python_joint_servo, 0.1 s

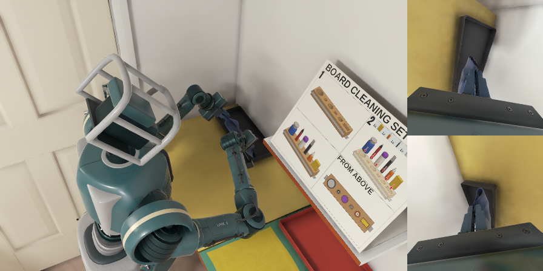R joints 62 -2 -76 79 27 -68 -18, 538 160 892, 60 35 -72, -77 -2 -64, 5. L joints 17 20 10 109 23 -88 -92, 532 357 890, 63 -1 -77, 77 1 63, 5. Torso joints 381. Base. Camera -68 -767 2078, 28 64 -72, 91 -41 -1
right.servo_j([1.074, -0.040, -1.331, 1.380, 0.467, -1.178, -0.321])
right.gripper.move(0.005)
left.servo_j([0.288, 0.348, 0.173, 1.900, 0.394, -1.540, -1.600])
left.gripper.move(0.005)
torso.move(0.381)
base.move(0.000, 0.000, 0.000)

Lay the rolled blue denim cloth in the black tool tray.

right.servo_j([1.064, -0.091, -1.338, 1.250, 0.419, -1.011, -0.350])
right.gripper.move(0.004)
left.servo_j([0.300, 0.354, 0.218, 1.805, 0.423, -1.414, -1.678])
left.gripper.move(0.003)
